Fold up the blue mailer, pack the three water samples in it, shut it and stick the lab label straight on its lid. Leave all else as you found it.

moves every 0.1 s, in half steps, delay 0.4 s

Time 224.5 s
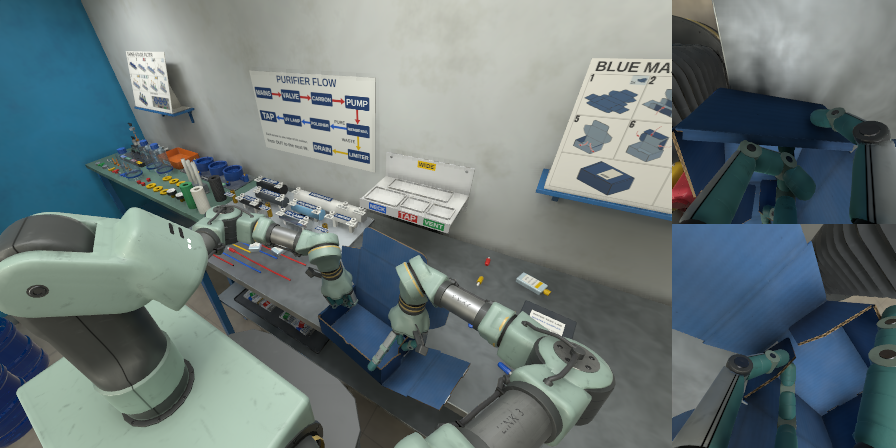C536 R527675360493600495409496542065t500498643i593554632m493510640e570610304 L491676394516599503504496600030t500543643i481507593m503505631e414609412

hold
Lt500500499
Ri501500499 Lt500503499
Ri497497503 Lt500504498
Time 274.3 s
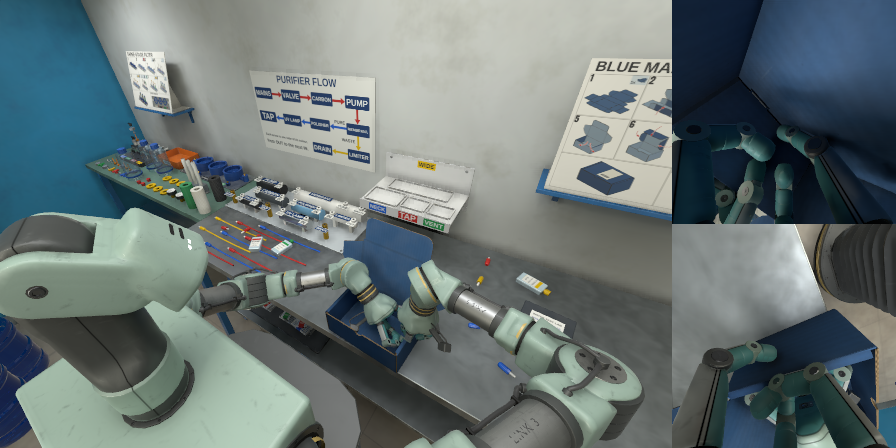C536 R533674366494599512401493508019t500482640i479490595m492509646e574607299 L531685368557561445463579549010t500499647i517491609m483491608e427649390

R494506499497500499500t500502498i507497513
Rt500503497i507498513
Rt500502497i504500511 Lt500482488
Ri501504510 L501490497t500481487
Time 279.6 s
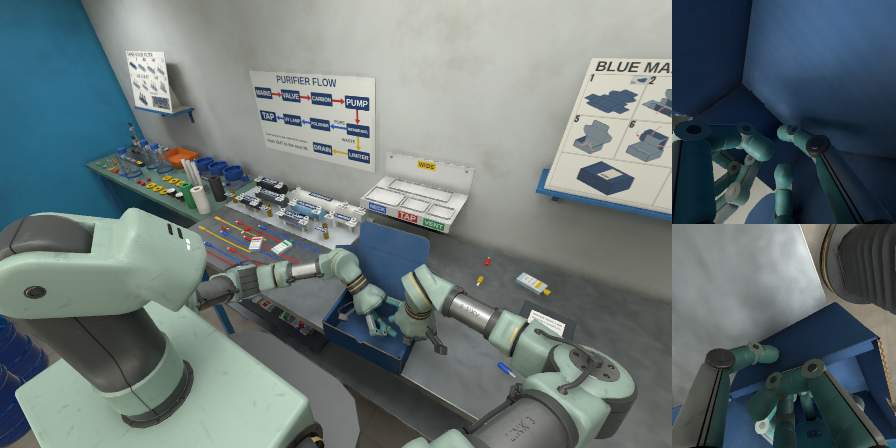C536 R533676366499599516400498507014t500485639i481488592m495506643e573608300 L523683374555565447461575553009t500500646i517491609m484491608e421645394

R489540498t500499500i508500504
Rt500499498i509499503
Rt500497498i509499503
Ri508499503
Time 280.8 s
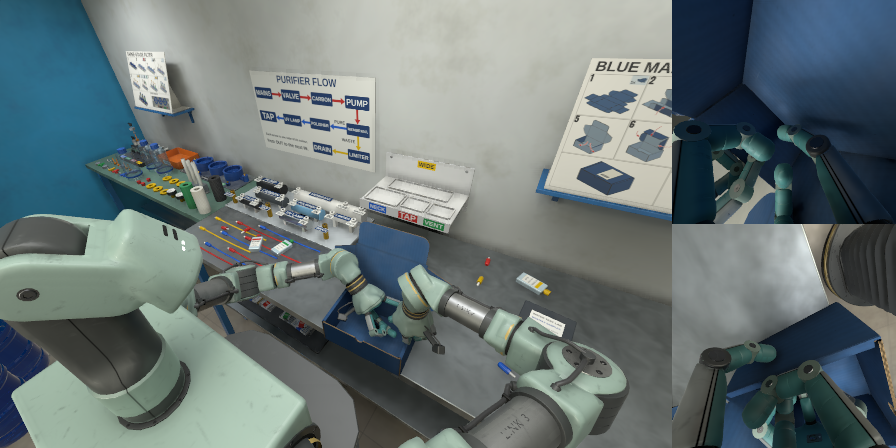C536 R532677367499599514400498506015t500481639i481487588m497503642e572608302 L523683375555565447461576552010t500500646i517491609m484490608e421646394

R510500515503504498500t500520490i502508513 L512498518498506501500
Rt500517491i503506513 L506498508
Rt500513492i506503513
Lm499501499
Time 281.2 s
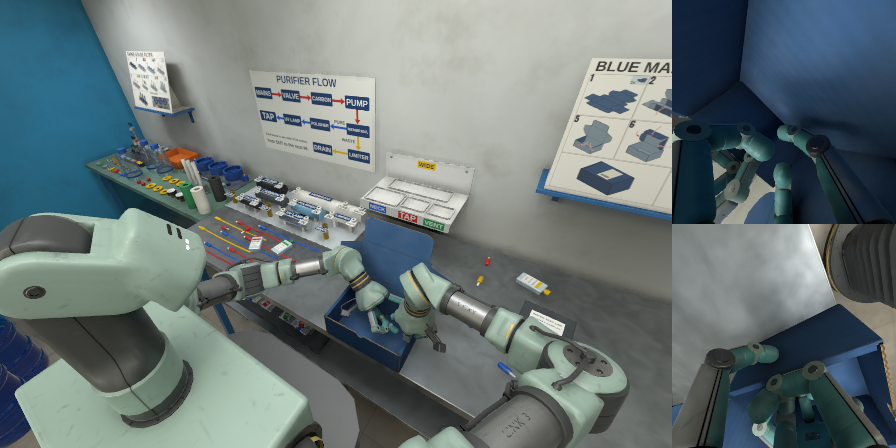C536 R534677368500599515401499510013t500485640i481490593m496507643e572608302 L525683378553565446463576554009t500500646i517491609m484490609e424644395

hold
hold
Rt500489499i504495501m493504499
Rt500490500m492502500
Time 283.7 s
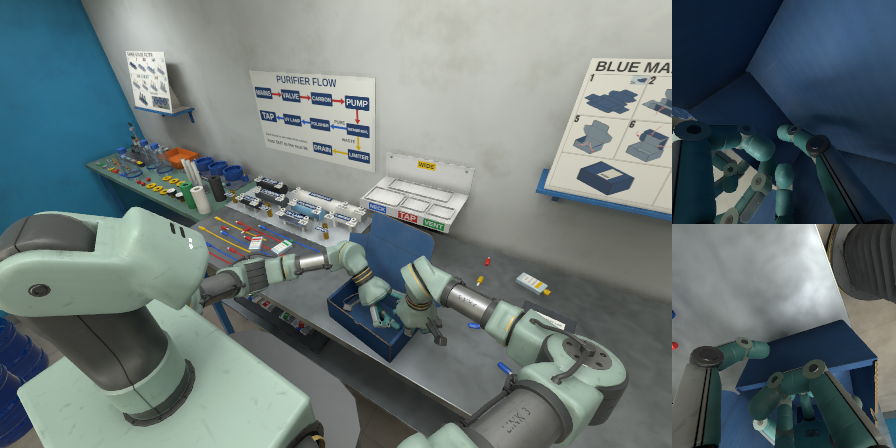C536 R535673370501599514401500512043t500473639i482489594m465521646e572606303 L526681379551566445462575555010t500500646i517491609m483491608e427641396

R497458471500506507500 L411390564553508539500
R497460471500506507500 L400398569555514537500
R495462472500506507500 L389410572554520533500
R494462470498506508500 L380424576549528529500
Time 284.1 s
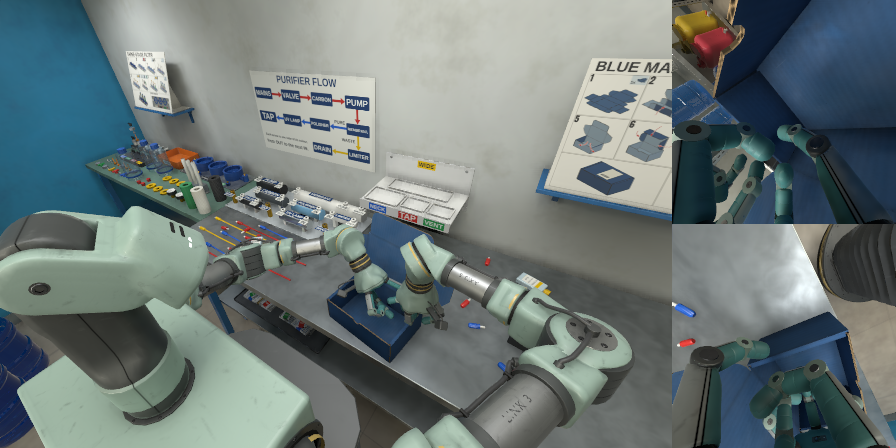C536 R535661369501600508401500516043t500474639i482489595m465521646e572598306 L520671384543577452456564563009t500500646i517491609m484491608e426633401

R494462470498506508500 L372438579544534525500
R495462472500506507500 L369452581535538522500
R496462473500506507500 L372466579527540518500
R497472478 L406478558518532512500
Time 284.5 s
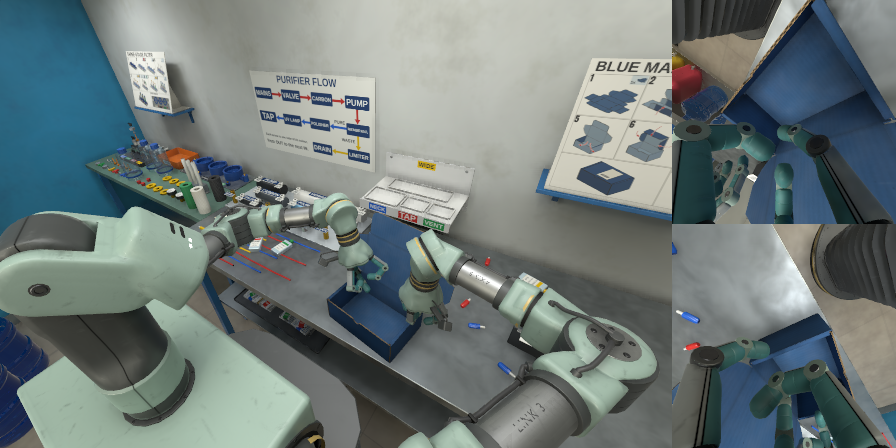C536 R534656365498600508402496520043t500474639i482489595m465521646e574595302 L505656395524594475452534581009t500500646i517491609m484491608e421611410

L445488533
L476494511
hold
hold
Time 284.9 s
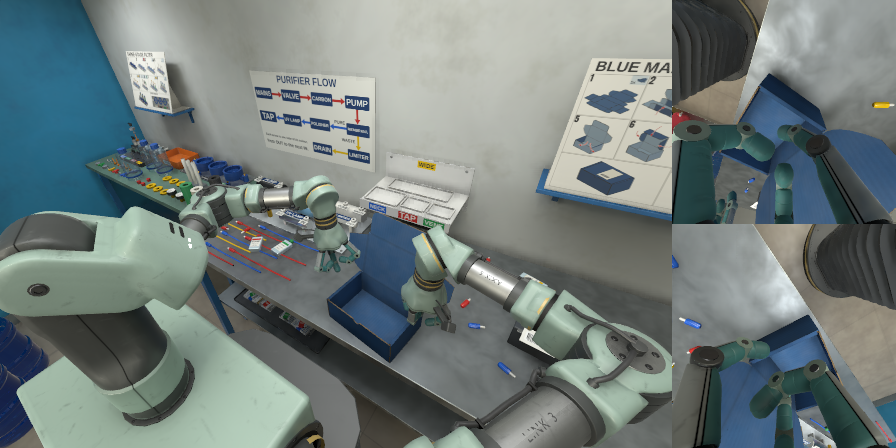C536 R534650361494600508403492523043t500474639i482489595m465521646e576593298 L485649408510599490467512594009t500500646i517491609m484491608e410596414

hold
hold
hold
hold
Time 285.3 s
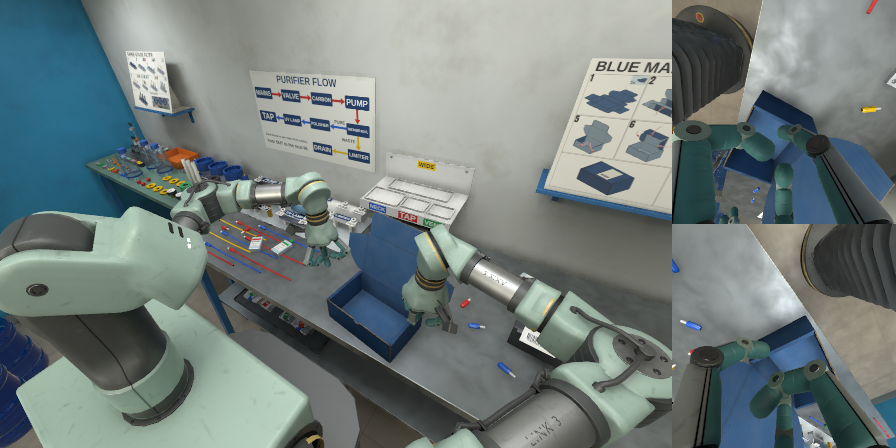C536 R533649359493599507403491523043t500474639i482489595m465521646e576592296 L480649411508599493473509596009t500500646i517491609m484491608e405593414

R499498496
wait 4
Lt500512505i503498511m497498511
Lt500538509i517490531m482490531
Lt500561506i540477538m460477538
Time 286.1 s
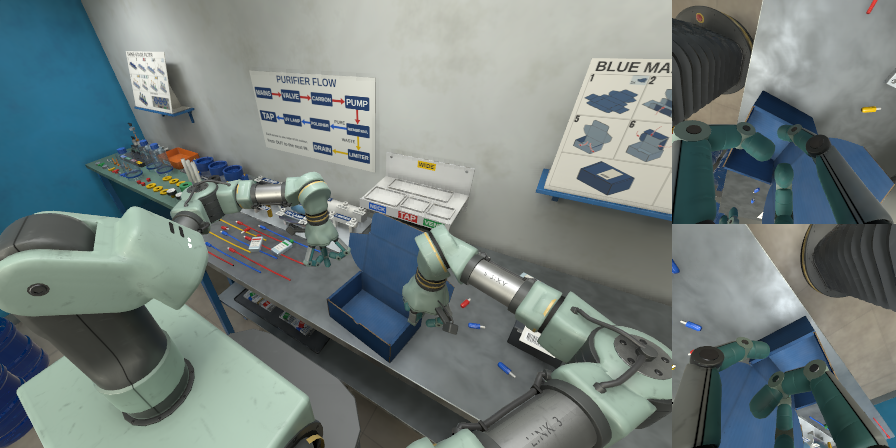C536 R533649359493599507403491523043t500474639i482489595m465521646e576592296 L480649411507599493473509596009t500500646i517491609m484491608e405592414

Lt500566497i549472527m451472527
Li536479510m464479510
Lt500526492
Li508495498m491495498
hold
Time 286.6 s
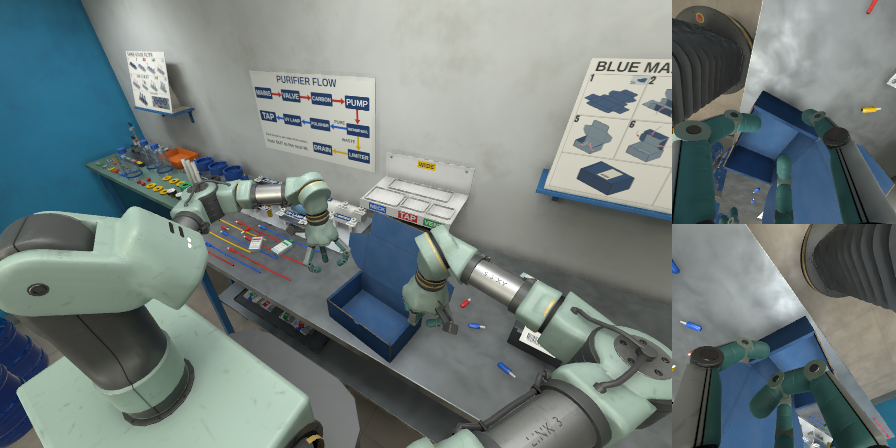C536 R533649359493599507403491523043t500474639i482489595m465521646e576593296 L480649411507599493473509596054t500533655i531482637m469482637e405592414

R505498494t500508504i509506507m509494491 L497496495500498500500
R539500468499496496500t500524507i529517513m519488465 L485498489500492500500
R582500439499490491500i532519513m516490466 L472498480498484501500
R615502413498486487500t500516503i523513510m508495475 L462500473499478503500
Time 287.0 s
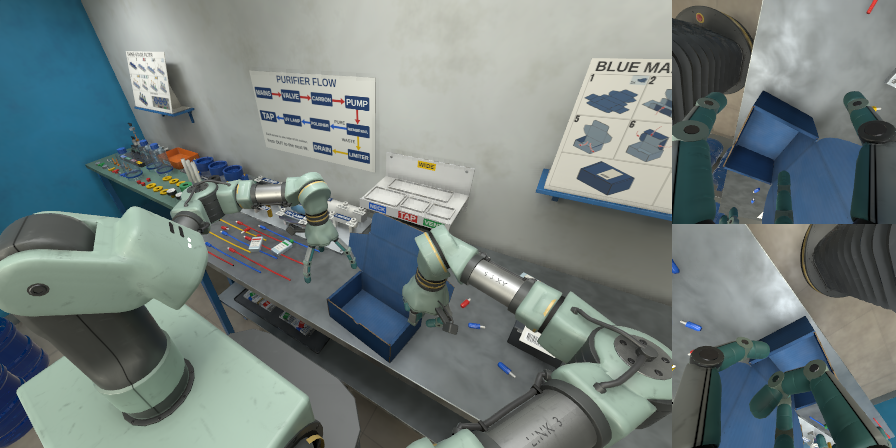C536 R533649359493599507403491523043t500474639i482489595m465521646e576593296 L480649411507599493473509596142t500581647i569461647m431461647e405592414

R632502402497484485500i511506502 L458498468499476503500
R635504397497482485500t500505500i505503500m500500496 L457498469499474503500
R635504397496482483500t500503500i504502499m500500496 L457500469499474503500
R634502398496482483500 L455500470498474501500
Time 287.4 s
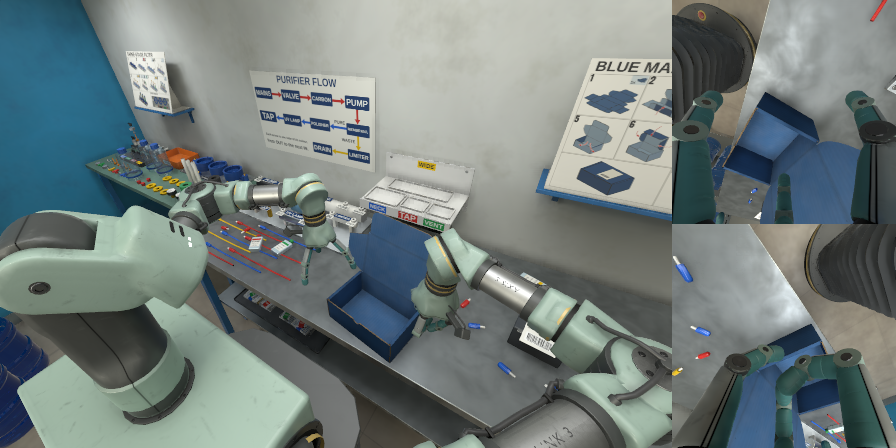C536 R541649354495600507402494521007t500494646i507504607m483510615e578592292 L478649410507599493468509594142t500582646i571459647m429459646e403593414

R635502400496482483500e505486385 L455500470498474501500
R637502399496482483500e499488389 L454500471498474501500
R635502397496482483500e494492392 L454500469499474503500
R635506397496484483500e490494400 L454502469499474503500
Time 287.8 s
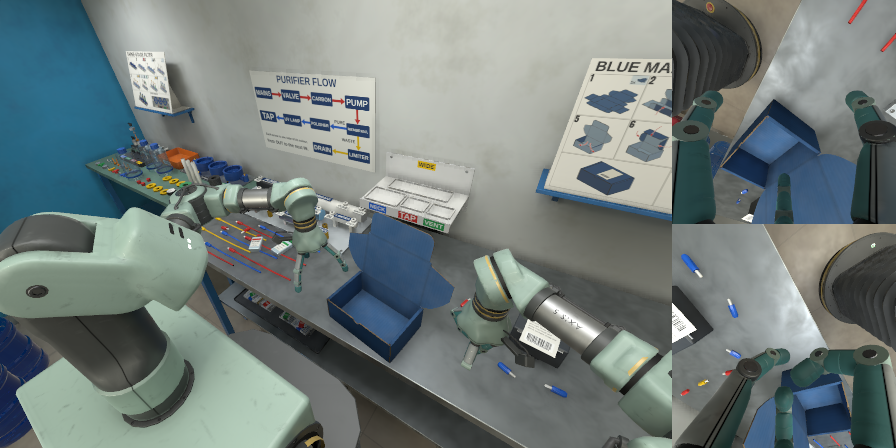C536 R562650339503600506401502511009t500500647i515509608m483510609e583589272 L471649405507600494455509589142t500582646i571459647m429459646e397594414

R635504397496484483500e486498410 L454500469499474503500
R637502399493484483500e486504420 L455500470498474501500
R630502403493484483500e485506433 L456500472498474501500
R594502428494488487500 L466500479
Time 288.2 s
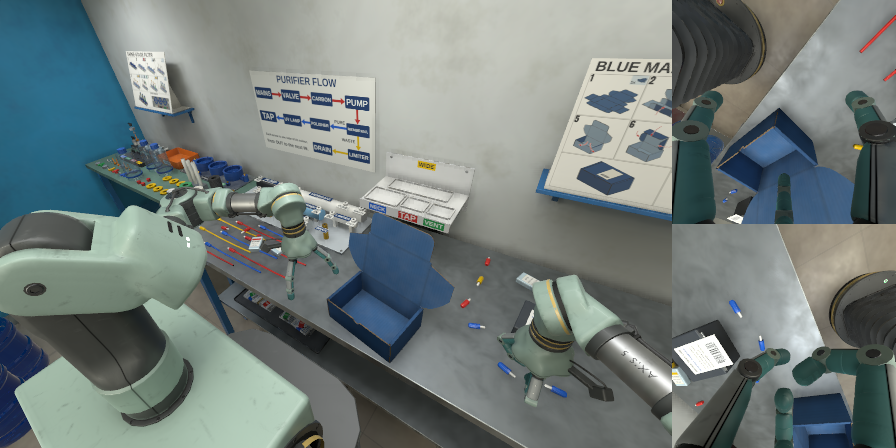C536 R584651323511599504401511502010t500500647i516509608m483510608e584587253 L464649401507600494443509582142t500582646i571459647m429459646e391595413

R553500456
L489498495500496500500
hold
L497498499
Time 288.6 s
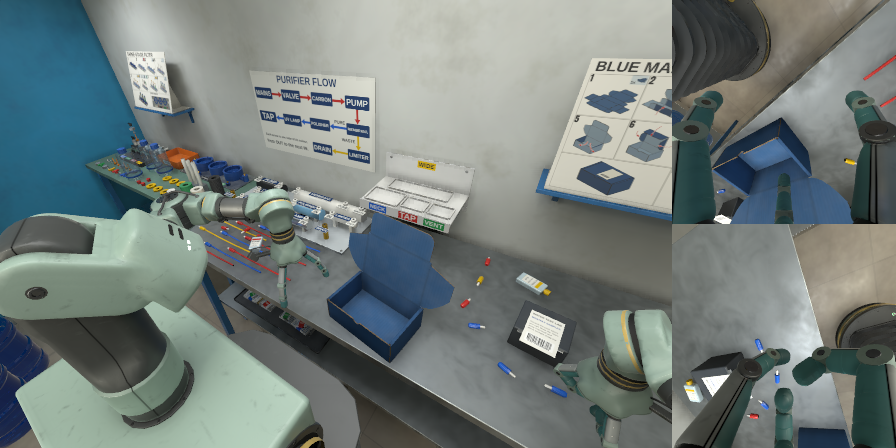C536 R603652310518598503402518494010t500500647i516509608m483510608e581587239 L459650397507600495433509574142t500582646i571459647m429459646e385597412

hold
hold
hold
hold
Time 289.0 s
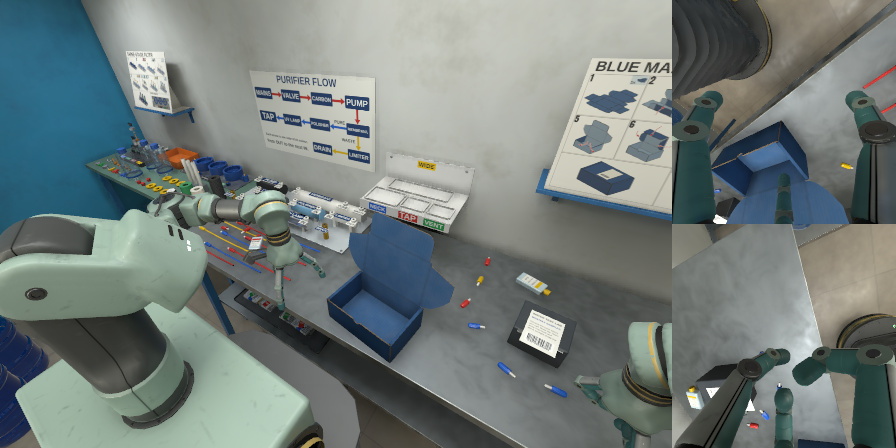C536 R610652305521598502403521490010t500500647i516509608m483510608e580588235 L456650396507600495430509571142t500582646i571459647m429459646e383597411

R497496502
hold
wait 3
B501498503
B505493513
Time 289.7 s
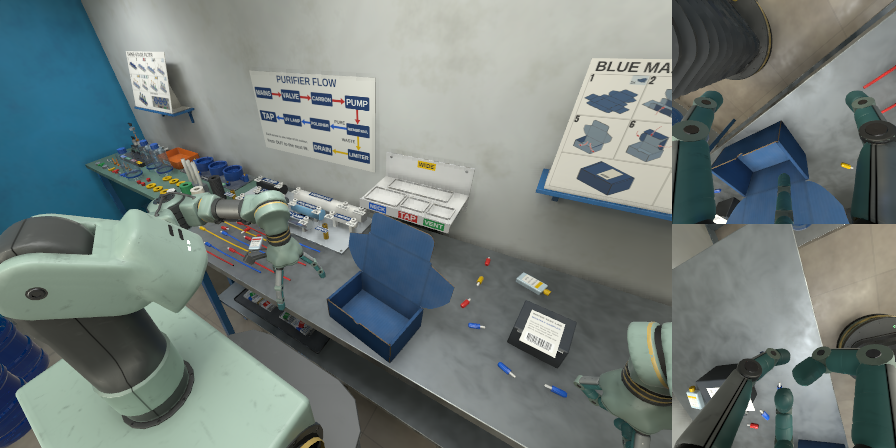C536 R610652305521598502403521491010t500500647i516509608m483510608e580588235 L456650396507600495430509571142t500582646i571459647m429459646e383597411

B510486528
B515479543
B520473555
B524469565
B527466571
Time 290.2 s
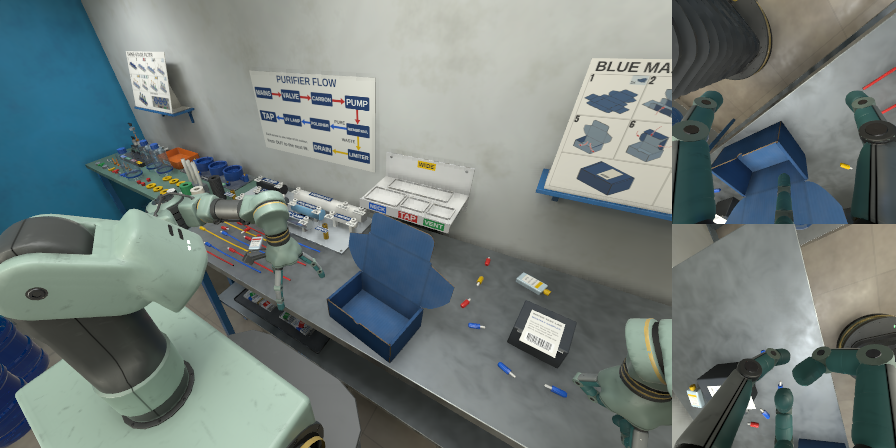C536 R610652307521598502403521489010t500500647i516509608m483510608e583588237 L455650396507600495429509570142t500582646i571459647m429459646e383597411

B528464574
B528464574
B526466572
B524469565
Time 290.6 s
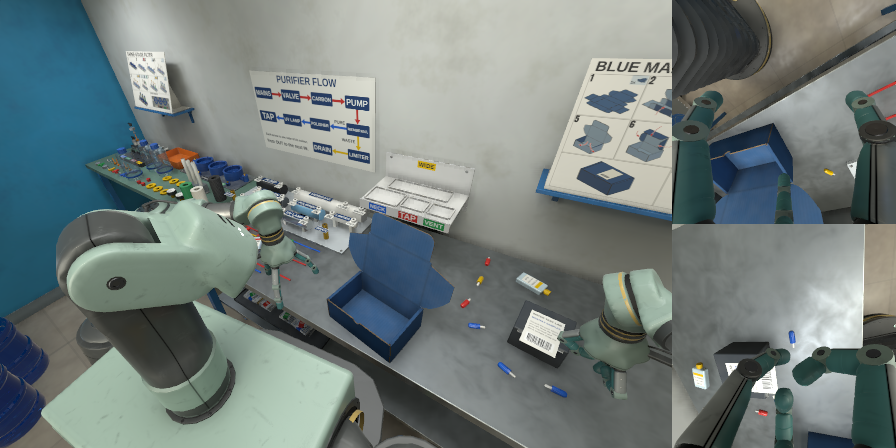C536 R618652334520598505406521474010t500500647i516509608m483510608e601588260 L452650397508600496419509558142t500582646i571459647m429459646e377597401

B520474556
R495494496 B516479544
B510486530
B505493515
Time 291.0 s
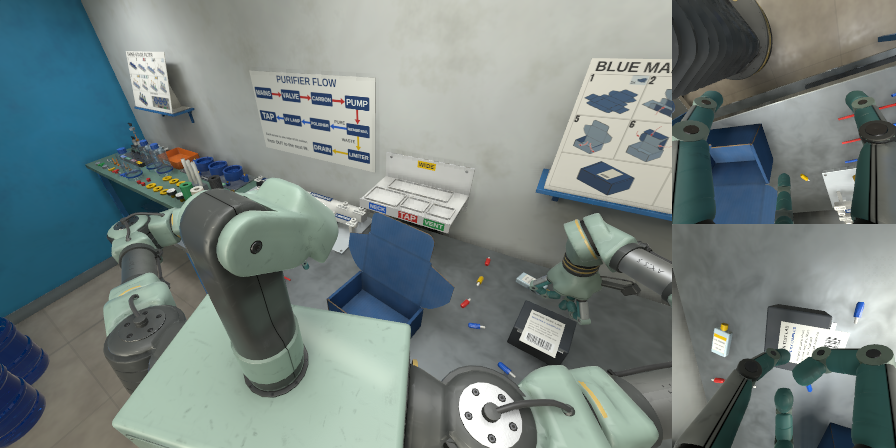C536 R622652372518598510413521455010t500500647i516509608m483510608e621588297 L446650398508600498409508540142t500582646i571459647m429459646e372597385

hold
hold
hold
hold
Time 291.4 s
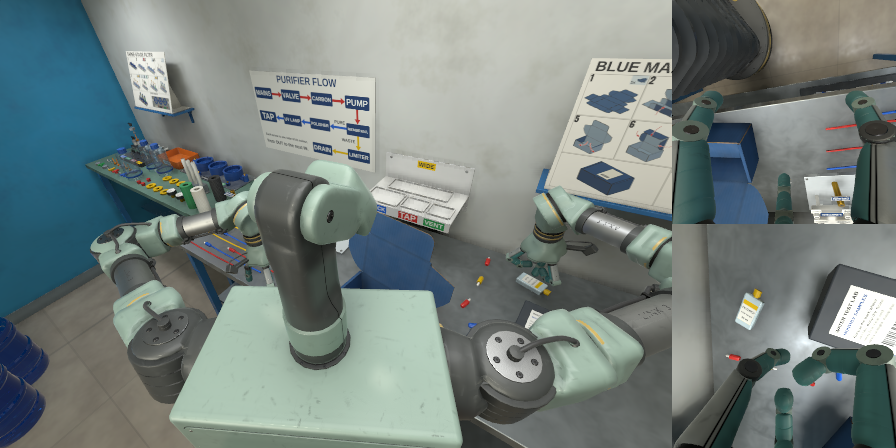C536 R620652395517598512420521444010t500500647i516509608m483510608e629588321 L442650399509600499404509527142t500582646i571459647m429459646e370597375

hold
hold
hold
hold
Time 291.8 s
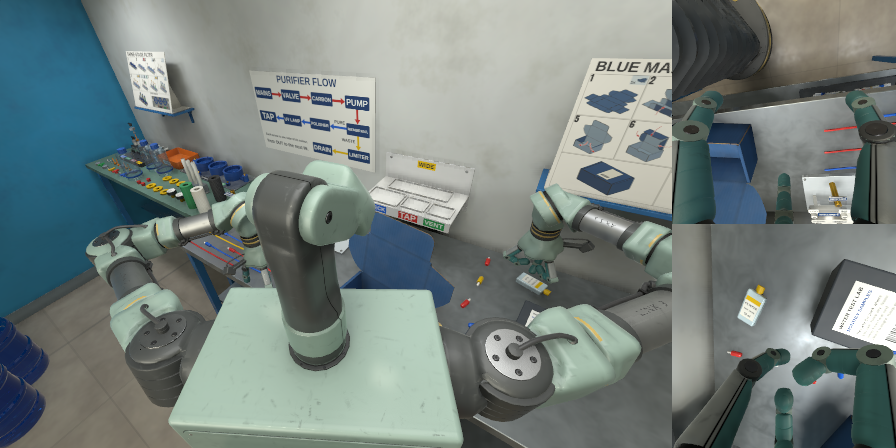C536 R619652397517598512421521443010t500500647i516509608m483510608e630588322 L441650398509600499404509526142t500582646i571459647m429459646e370597375

hold
hold
hold
R519518506
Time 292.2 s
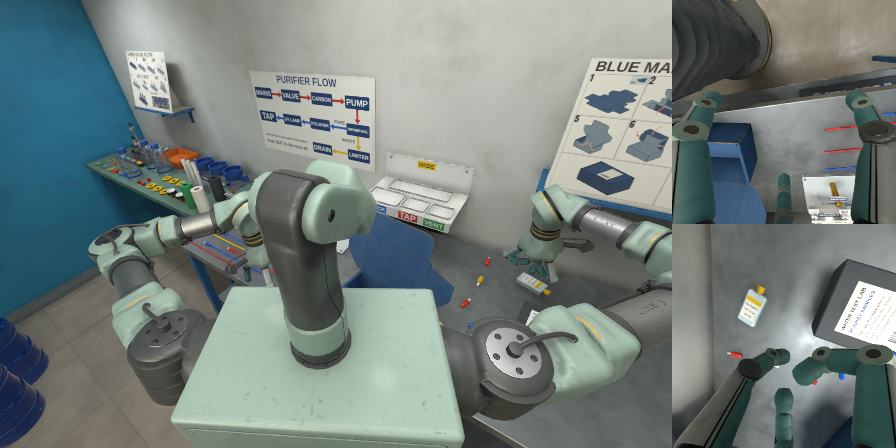C536 R620652397517598512421521443010t500500647i516509608m483510608e630588323 L442650398509600499404509526142t500582646i571459647m429459646e370597375

R539538517500502500500
R551562528
R551570535
R534554528
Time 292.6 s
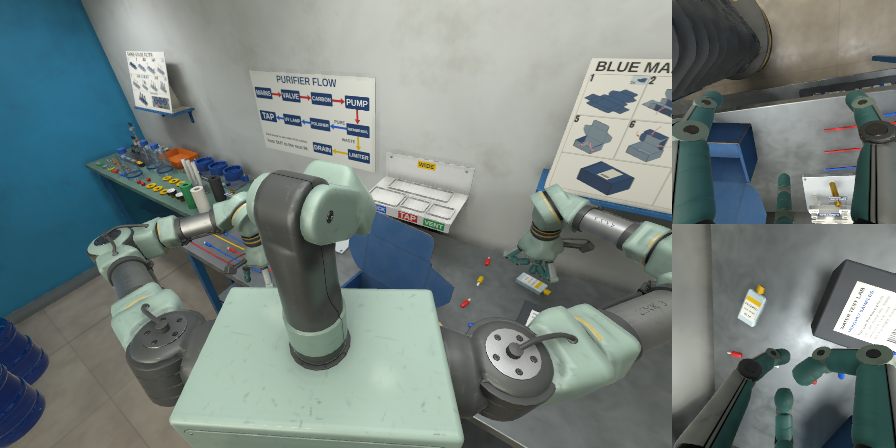C536 R620652397517598512421521443010t500500647i516509608m483510608e630588322 L442650398509600499404509526142t500582646i571459647m429459646e370597375

R519530516
R506510505
hold
hold
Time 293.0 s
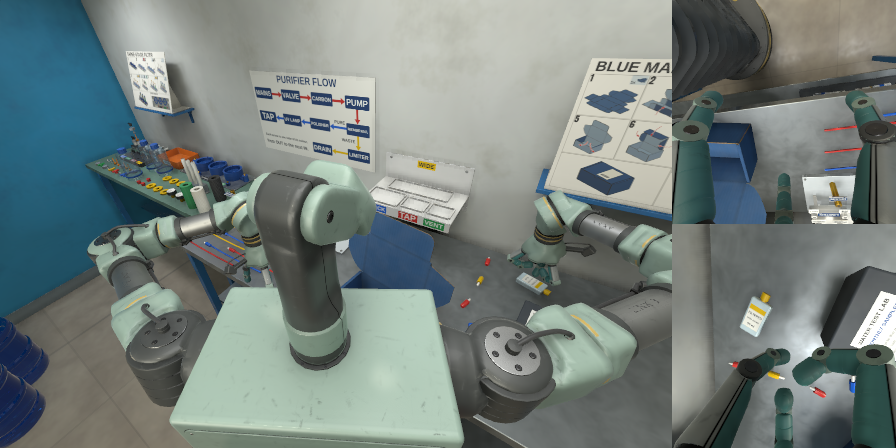C536 R625658400517598512420521443010t500500647i516509608m483510608e629590325 L442650398509600499404509526142t500582646i571459647m429459646e370597375

hold
hold
hold
hold
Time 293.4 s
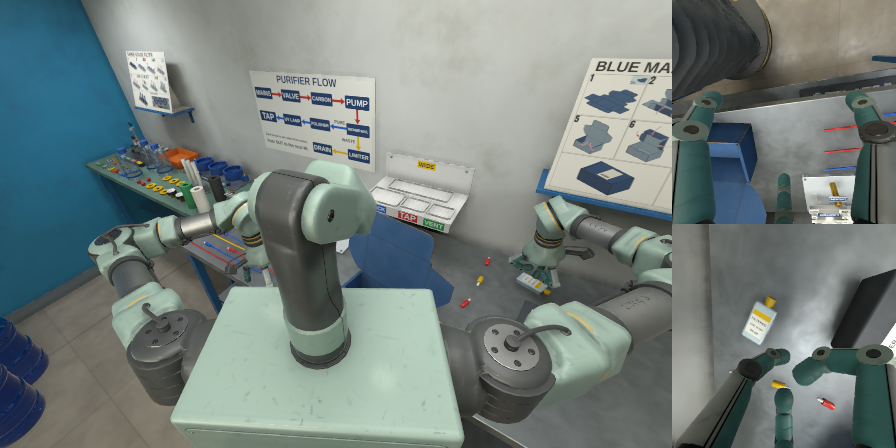C536 R629664403517598512420521443010t500500647i516509608m483510608e628592327 L442650398509600499404509526142t500582646i571459647m429459646e370597375

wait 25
R511520512499486498500
R524544527496474498500
R536566541495464496500
R541574545495466496500
R542578547495474496500
R541576542498484497500
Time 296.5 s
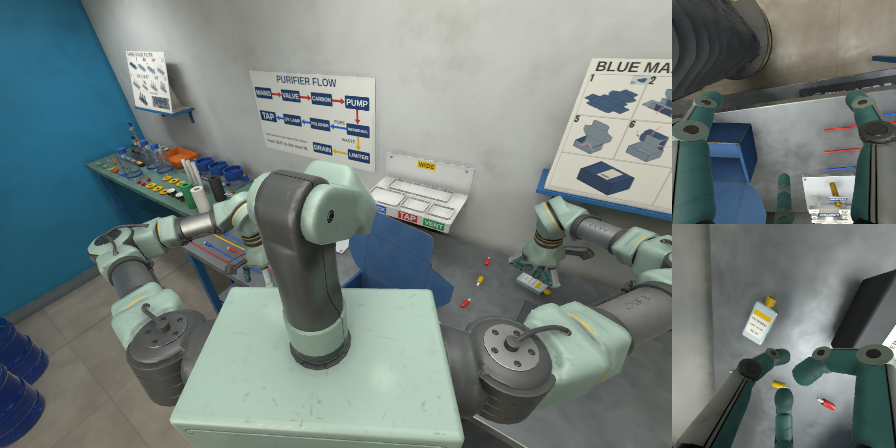C536 R629665404517598512421521442010t500500647i516509608m483510608e628592328 L442650398509600499404509526142t500582646i571459647m429459646e370597375

R529566531
R516554516
R505534504
hold
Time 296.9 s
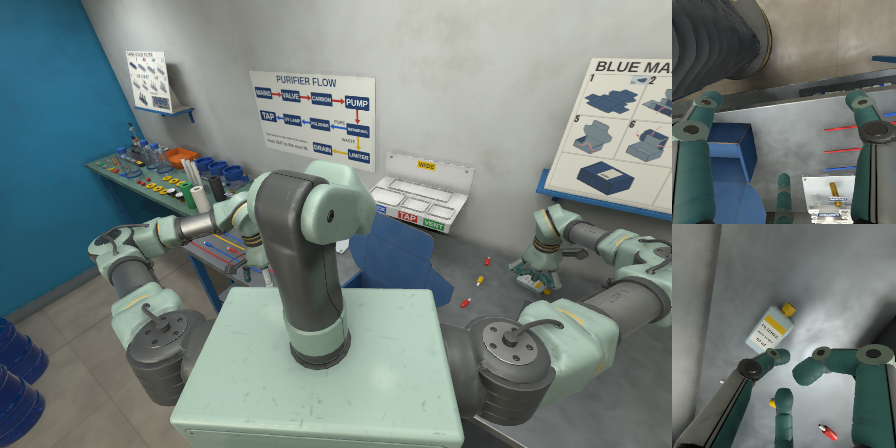C536 R635676410516598512432520429010t500500647i516509608m483510608e625596336 L442650398509600499404509526142t500582646i571459647m429459646e370597375

R497524495t500497503
hold
R497524495t500496503
Rt500494504
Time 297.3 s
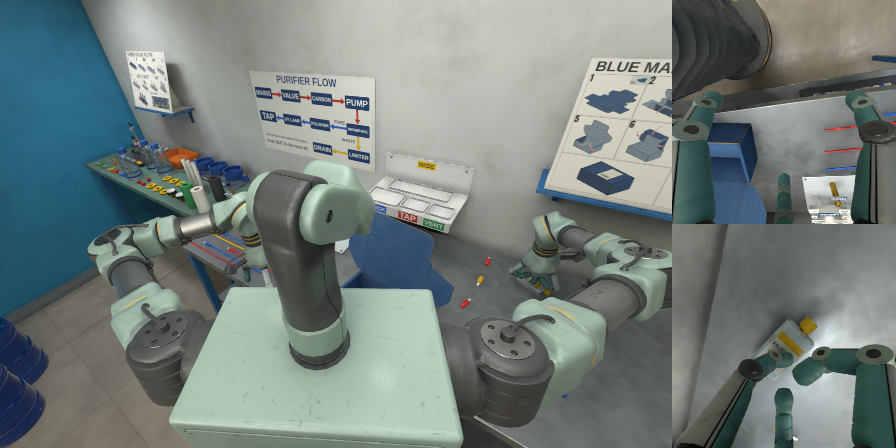C536 R639683415517598513435521427012t500504643i516509608m483510608e622601341 L441650398509600499404509526142t500582646i571459647m429459646e370597375

Rt500493505
Rt500491506
Rt500491507
Rt500490507
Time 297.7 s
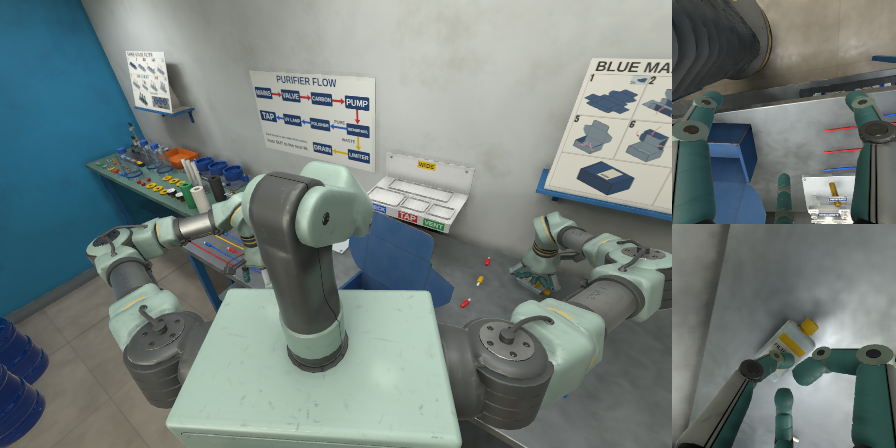C536 R640683415517598514435522427013t500505643i516509608m483510608e622601342 L441650398509600499404509526142t500582646i571459647m429459646e370597375

Rt500490508
hold
Rt500488508
Rt500486508
Rt500486508
Rt500485508
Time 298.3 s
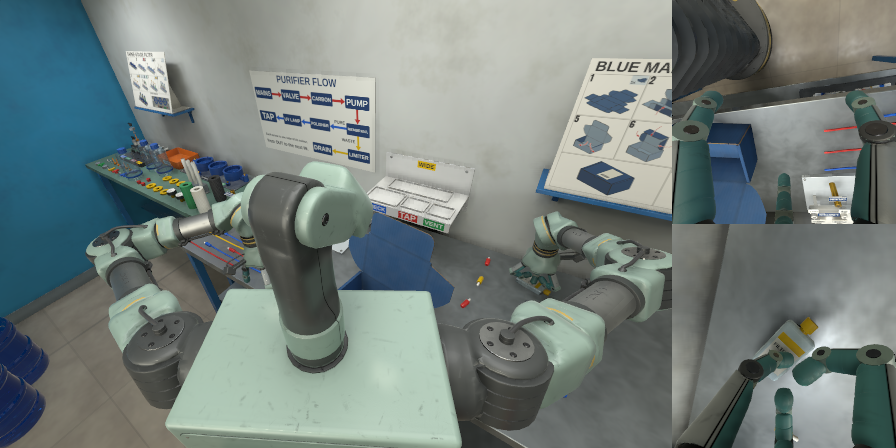C536 R639683415517598513435522427013t500505643i516509608m483510608e622601342 L441650398509600499404509526142t500582646i571459647m429459646e370597375

Rt500484509
Rt500483509
Rt500482509
hold
Rt500482509
Rt500481509
hold
Rt500480509
hold
Rt500479509
Rt500478509
Rt500478509
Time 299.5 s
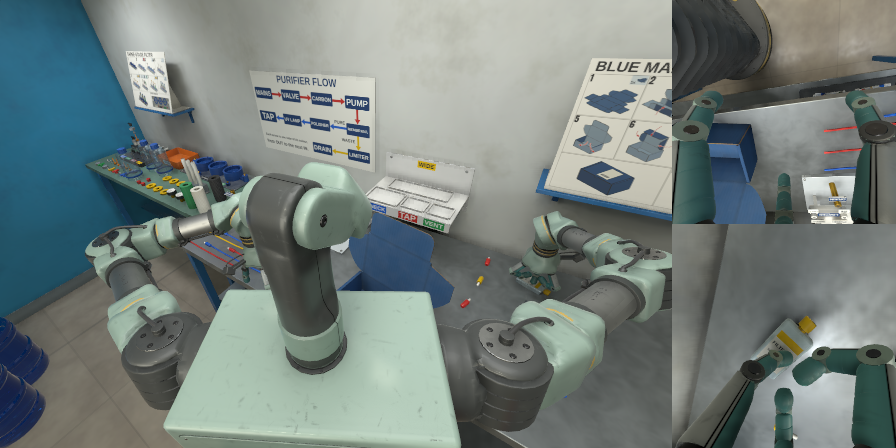C536 R639683415517598513435521427012t500503645i516509608m483510608e622601342 L441650398509600499404509526142t500582646i571459647m429459646e371597375

Rt500478509
hold
hold
Rt500478510
hold
hold
hold
hold
Rt500478510
hold
hold
Rt500477510
hold
hold
hold
hold
hold
hold
hold
hold
Rt500476510
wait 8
Rt500476510
hold
hold
R494500492
R486474483
R476450473t500477509
R471436464t500485504
R472438466t500510497
Rt500517494
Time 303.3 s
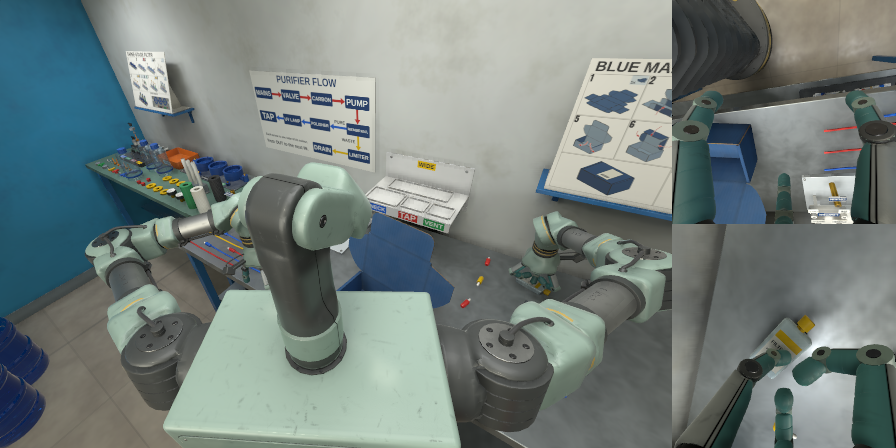C536 R638683414517598513435521427010t500500646i516509608m483510608e622601341 L441650398509600499404509526142t500582646i571459647m429459646e371597375

Rt500518494
Rt500513494
Rt500508496
hold
